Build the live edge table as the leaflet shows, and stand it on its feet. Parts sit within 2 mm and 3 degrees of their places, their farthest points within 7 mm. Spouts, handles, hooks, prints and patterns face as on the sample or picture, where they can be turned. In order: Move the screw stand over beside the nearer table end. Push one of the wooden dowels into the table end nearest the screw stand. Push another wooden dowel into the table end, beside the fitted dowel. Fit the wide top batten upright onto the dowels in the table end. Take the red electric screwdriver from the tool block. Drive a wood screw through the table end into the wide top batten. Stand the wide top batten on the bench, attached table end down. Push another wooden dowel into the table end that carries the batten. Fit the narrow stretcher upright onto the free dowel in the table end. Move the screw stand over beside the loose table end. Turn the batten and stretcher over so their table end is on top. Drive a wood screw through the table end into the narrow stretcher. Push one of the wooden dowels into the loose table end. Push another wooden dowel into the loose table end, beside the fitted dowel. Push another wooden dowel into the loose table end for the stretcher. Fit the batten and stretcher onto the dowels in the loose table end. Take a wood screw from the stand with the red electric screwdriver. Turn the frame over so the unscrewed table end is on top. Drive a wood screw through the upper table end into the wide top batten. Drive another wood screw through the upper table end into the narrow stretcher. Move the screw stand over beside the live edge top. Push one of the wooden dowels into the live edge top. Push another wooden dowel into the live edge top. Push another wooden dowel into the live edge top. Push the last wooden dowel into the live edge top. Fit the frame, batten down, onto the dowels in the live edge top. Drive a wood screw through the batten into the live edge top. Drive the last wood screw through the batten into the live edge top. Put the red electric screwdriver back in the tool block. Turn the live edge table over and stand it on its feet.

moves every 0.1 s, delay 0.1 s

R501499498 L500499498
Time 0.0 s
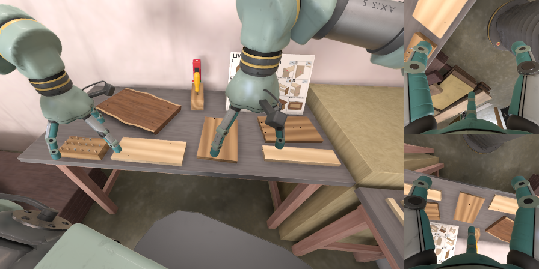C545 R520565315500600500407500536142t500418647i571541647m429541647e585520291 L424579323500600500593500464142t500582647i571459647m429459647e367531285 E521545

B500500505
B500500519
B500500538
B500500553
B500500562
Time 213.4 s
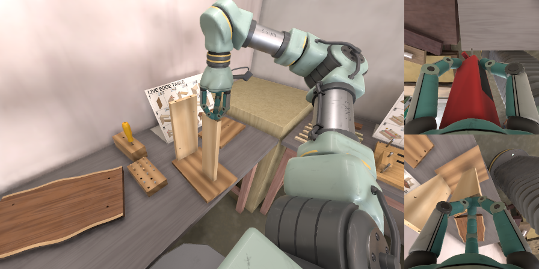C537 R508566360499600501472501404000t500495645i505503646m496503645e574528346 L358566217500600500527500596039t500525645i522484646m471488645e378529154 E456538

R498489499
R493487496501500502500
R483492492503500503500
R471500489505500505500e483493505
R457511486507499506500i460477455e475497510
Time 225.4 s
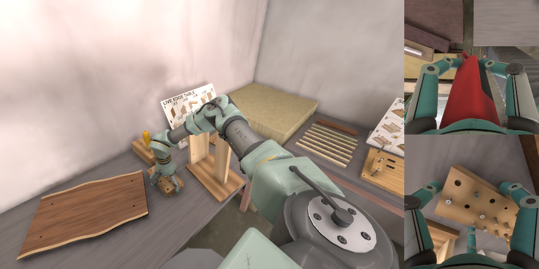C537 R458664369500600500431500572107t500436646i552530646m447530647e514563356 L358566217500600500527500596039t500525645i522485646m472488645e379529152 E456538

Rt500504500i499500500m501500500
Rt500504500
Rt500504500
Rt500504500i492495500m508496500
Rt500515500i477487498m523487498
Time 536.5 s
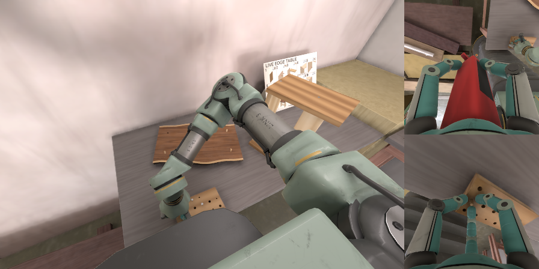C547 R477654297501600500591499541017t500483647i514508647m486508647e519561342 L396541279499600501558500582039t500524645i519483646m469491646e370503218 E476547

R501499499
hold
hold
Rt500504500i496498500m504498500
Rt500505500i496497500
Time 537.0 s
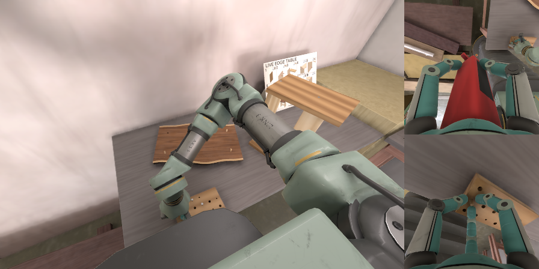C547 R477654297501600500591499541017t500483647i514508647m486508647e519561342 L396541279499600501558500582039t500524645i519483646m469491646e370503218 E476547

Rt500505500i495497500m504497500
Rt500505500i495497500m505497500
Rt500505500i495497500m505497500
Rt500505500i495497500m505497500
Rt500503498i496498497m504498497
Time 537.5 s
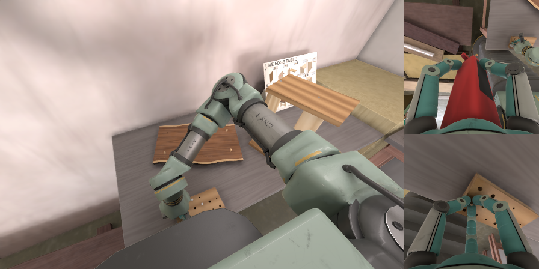C547 R477653297501600500591499541005t500490648i509505648m491505648e519561342 L396541279499600501558500582039t500524645i519483646m469491646e370503218 E476547

Rt500505496i491495494m508495494
Rt500506495i491495493m509495493
Ri492495495m508496495
Rt500506497
Ri492496496
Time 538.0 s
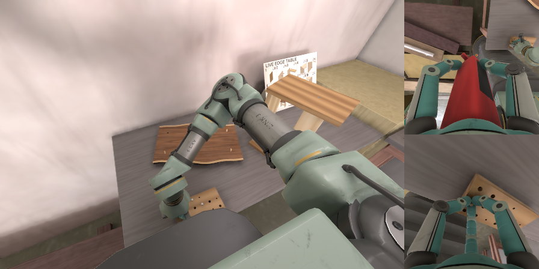C547 R477654297501600500591499541003t500490646i508504646m491505646e519561341 L396541279499600501558500582039t500524645i519483646m469491646e370503218 E476547

hold
hold
R502498499
R502496500
R502493500
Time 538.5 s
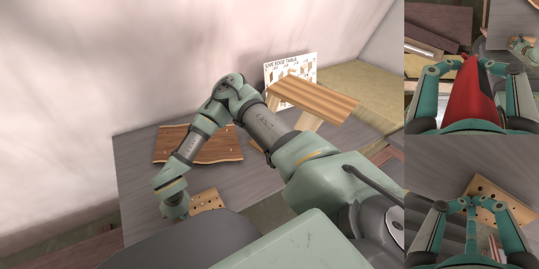C547 R478653297501600500591499541003t500490646i508505646m491505646e519561342 L396541279499600501558500582039t500524645i519483646m469491646e370503218 E476547

R501491499
R501488499
R502485500
R505482503
R510481506
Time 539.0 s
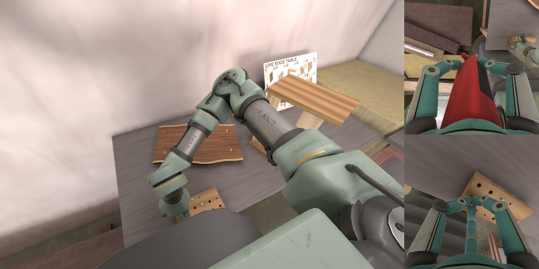C547 R478647298500600500591499541003t500490646i508505646m491505646e520557342 L396541279499600501558500582039t500524645i519483646m469491646e370503218 E476547

R519482513
R528486520
R539491530
R548495536e561482507
R553497541e569484503
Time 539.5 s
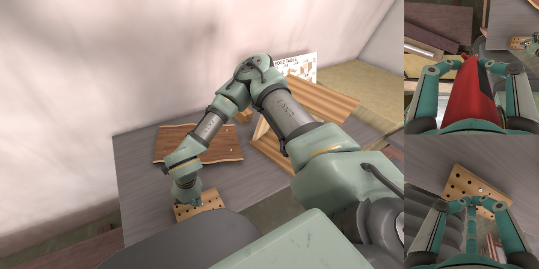C547 R494643310500600500591500541003t500490646i508505646m491505646e539549346 L396541279499600501558500582039t500524645i519483646m469491646e370504218 E476547

R554498542e576492498
R554500541e583505492
R555500542e579508485
R555499542e575506480
R554499543e568506476
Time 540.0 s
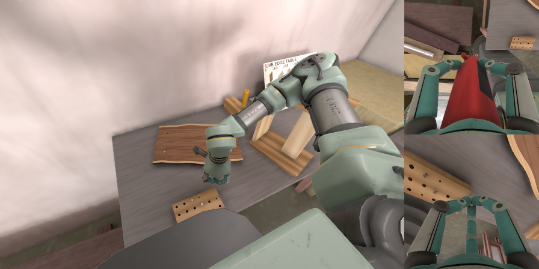C547 R515643328500600500591500541003t500490646i508505646m491505646e575549341 L396541279499600501558500582039t500524645i519483646m469491646e369504217 E476547

R554498542e559505474
R554499542e550502474
R554499541e542504475
R552499541e536504477
R548499537
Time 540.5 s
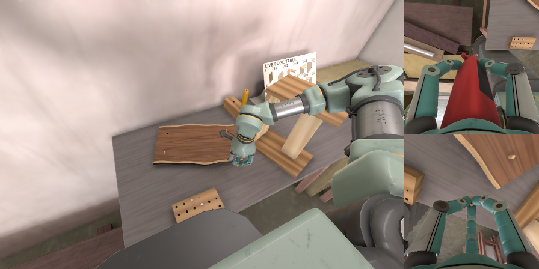C547 R540643348500600500591500541003t500491646i508505646m491505646e599551329 L396542279499600501558500582039t500524645i519483646m469491646e369504218 E476547

R541498531
R530498523
R519498515
R509499507
R503498502
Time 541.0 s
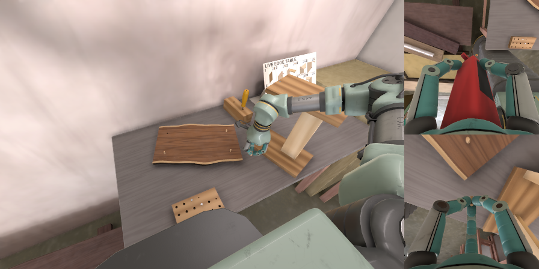C547 R553643359500600500591500541003t500491646i508505646m491505646e605551324 L396542280498600501558500582039t500524645i519483646m469491646e369504218 E476547

hold
R500498499500500500500
hold
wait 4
R499499498
hold
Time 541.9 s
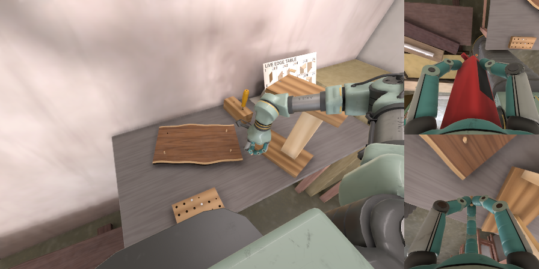C547 R553643359500600500591500541003t500491646i508505646m491505646e605551324 L396542280498600501558500582039t500524645i519483646m469491646e369504218 E476547

hold
R500498499
hold
Rt500505498i491495495
B499500504
B496501515
B491502531
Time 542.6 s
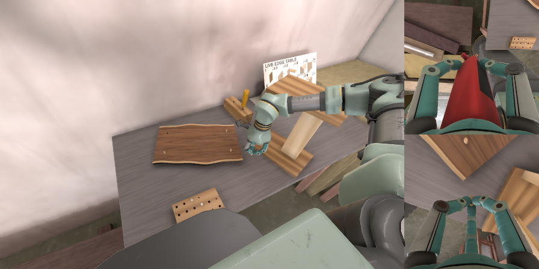C547 R553643359500600500591500541003t500490646i508504646m491505646e604551324 L396542279498600501558500582039t500524645i519483646m469491646e369504216 E476547

B487503546
B483503558
B481503566
B479503570
B479503571
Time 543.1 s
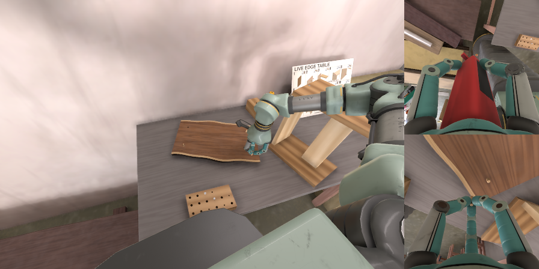C547 R553643359500600500591500541003t500490646i508504646m491505646e606551324 L396542279499600501558500582039t500524645i519483646m469491646e369504217 E476547

B481503567
B484502559
B487502547
B491502532
B495501516
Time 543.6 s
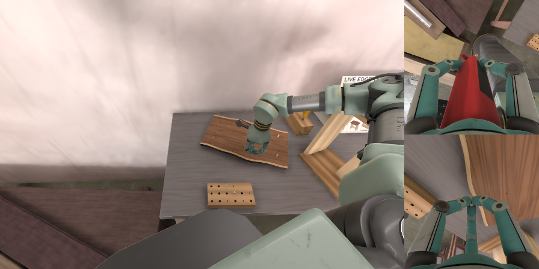C547 R553643360500600500591499541003t500490646i508504646m491505646e604551325 L396542280499600501558500582039t500524645i519483646m469491646e369504217 E476547

B499500510
B500500517
Ri491496495m507495496 B501500533
B501499548
B501499560
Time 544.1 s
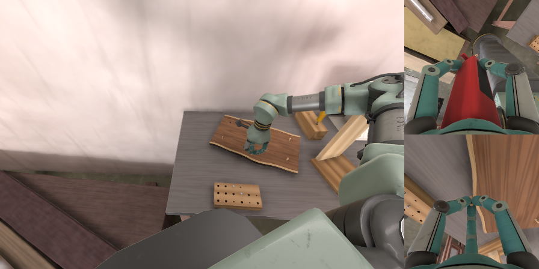C547 R553643359500600500591500541004t500490646i508505646m491504646e604551323 L396542280498600501558500582039t500524645i519483646m469491646e368504217 E476547

B500500567
B501500571
B501499571
B501499567
B500500558
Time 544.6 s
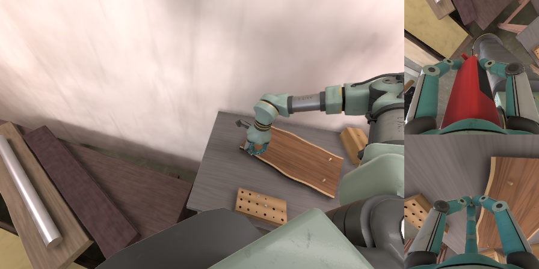C547 R553643359500600500591500541004t500490646i508505646m491504646e605551324 L396542279499600501558500582039t500524645i519483646m469491646e369504218 E476547

B501500546
B500500532
B500500516
hold
hold
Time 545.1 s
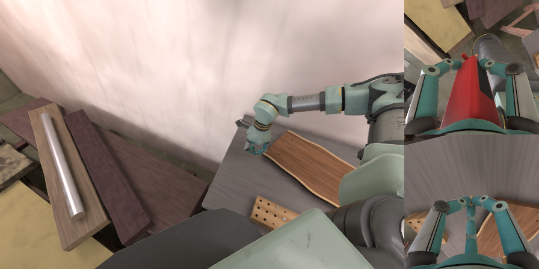C547 R553643359501600500591499541004t500490646i508505646m491504646e605551324 L396542279499600501558500582039t500524645i519483646m469491646e369504218 E476547

hold
Rt500506497i492495495m508497496
hold
hold
hold
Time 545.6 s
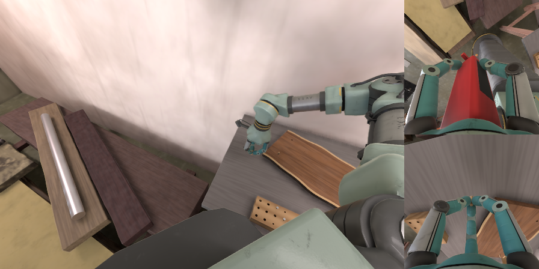C547 R553643359500600500591500541003t500490646i508504646m491505646e605551324 L396542280498600501558500582039t500524645i519483646m469491646e369504218 E476547

E488496
E462488
E428478
E400470
E389466
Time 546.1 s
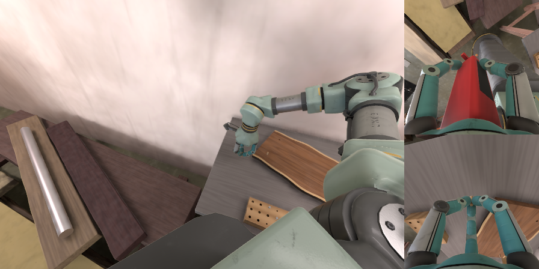C544 R529644366500600500582500557003t500490646i508504646m491505646e586553341 L389543260498600501542500591039t500524645i519483646m469491646e373505194 E466544

E399469
E428478
hold
hold
hold
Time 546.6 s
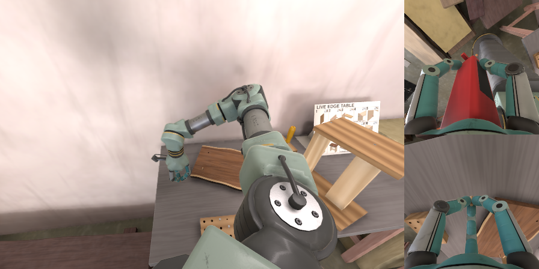C536 R469647365500600500552500586003t500490646i508504646m491505646e532556366 L385546211498600500501500600039t500524645i519483646m469491646e398508144 E441536

hold
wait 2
R501499500
R503499503500504500500
R506499509500508500500
R511499518500515500500
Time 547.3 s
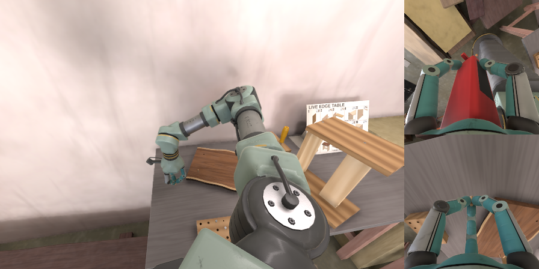C536 R468647366500600500553500585003t500490646i508504646m491505646e531556366 L386546210498600500500500600039t500524645i519483646m469491646e399508143 E441536

R516499526500521500500
R521500535500529500500
R524500541500534500500
R526500545500536500500
R526500546501537500500
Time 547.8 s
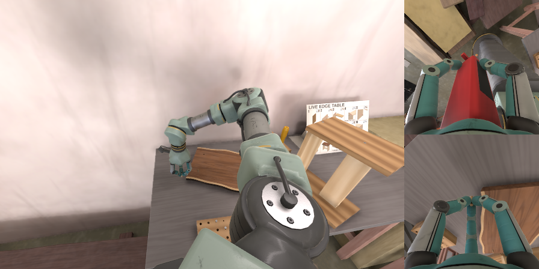C536 R476648381500600500583500556003t500490646i508504646m491505646e538557365 L386546210498600500500500600039t500524645i519483646m469491646e399508143 E441536

R526500546501537500500
R526500546501538500500
R527500546500538500500
R526500545500537500500
R526500545501537500500
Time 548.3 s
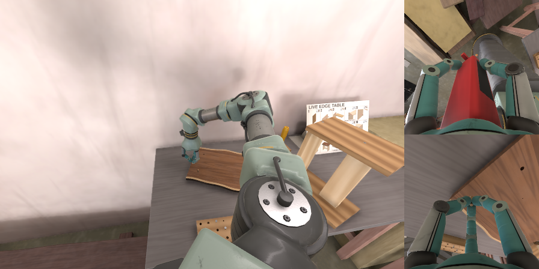C536 R489649405500600499600500493003t500490646i508504646m491505646e539560365 L385546210498600500500500600039t500524645i519483646m469491646e399508143 E441536

R525500544501536500500
R523502540501532500500
R519504533501527500500
R513505524501520500500
R510506516501514500500
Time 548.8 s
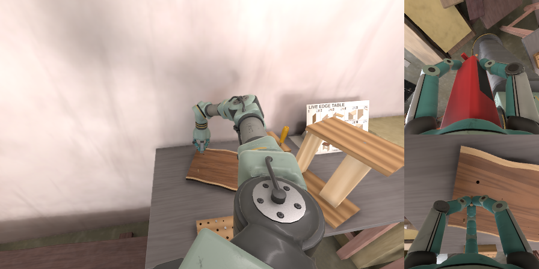C536 R499651423500600499585500447003t500490646i508504646m491505646e531564366 L385546210498600500500500600039t500524645i519483646m469491646e399508143 E441536

R505505508501507500500
R503504502
hold
hold
R500498498
